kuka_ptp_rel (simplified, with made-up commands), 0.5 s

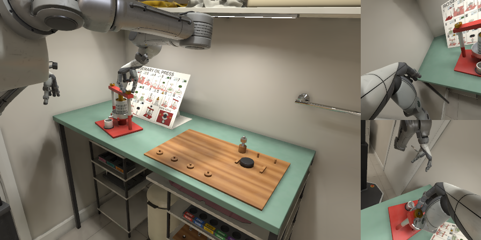R joints 69 47 -74 106 104 -55 -44, 557 -46 1066, -1 -1 -100, -29 96 0, 22, tips 15 30 134, 26 68 136, 7 68 136, -11 43 71. L joints -6 13 -36 144 -30 -114 55, 370 237 1032, 0 0 -100, -82 -57 0, 104, tips 9 10 133, 25 -112 135, 6 -113 135, -11 -113 131. Torso joints 903. Base. Camera -316 -718 1370, 84 38 -38, 43 -90 3

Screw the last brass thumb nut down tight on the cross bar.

R: PTP_REL {A1 -0.69, A2 2.21, A3 -2.04, A4 4.73, A5 -9.70, A6 6.27, A7 16.36}
R: GRIP(1.5)
R: SET_thumb({thumb_x 3.0, thumb_y 22.3, thumb_z -9.5})
R: SET_index({index_x -2.4, index_y -13.1, index_z -5.0})
R: SET_middle({middle_x -0.8, middle_y -12.7, middle_z -6.0})
R: SET_ring({ring_x 0.0, ring_y 0.0, ring_z -4.2})
